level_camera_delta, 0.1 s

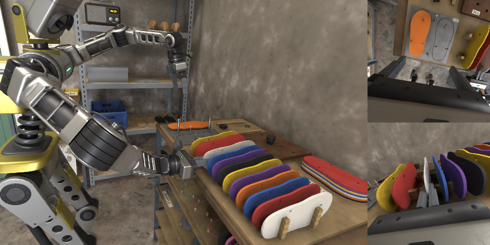R 116 387 675, 93 2 37, 37 0 -93, 3. L -4 199 980, 19 98 8, 38 0 -93, 110. Base. Camera 439, 2 35 94, 100 -7 0

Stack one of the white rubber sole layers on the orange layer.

R500477500500500500497 L500500500 B500500500
